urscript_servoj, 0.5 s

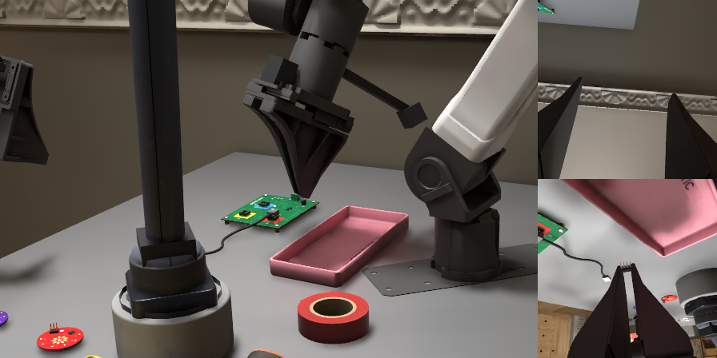R joints 39 -32 139 60 65 -65, 168 -167 72, -11 46 -88, -96 -27 -2, 8. L joints 29 -48 159 2 74 -14, 285 130 117, 63 -68 -38, 76 64 11, 75. Camera -639 54 340, 93 -21 -29, -24 -97 -5
servoj([0.6750, -0.5611, 2.4247, 1.0533, 1.1305, -1.1294]) # right
rq_move(227) # right
servoj([0.5132, -0.8319, 2.7672, 0.0428, 1.2870, -0.2399]) # left
rq_move(0) # left

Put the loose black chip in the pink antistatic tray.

servoj([0.5695, -0.6399, 2.5628, 1.1455, 1.1335, -1.4126]) # right
rq_move(255) # right
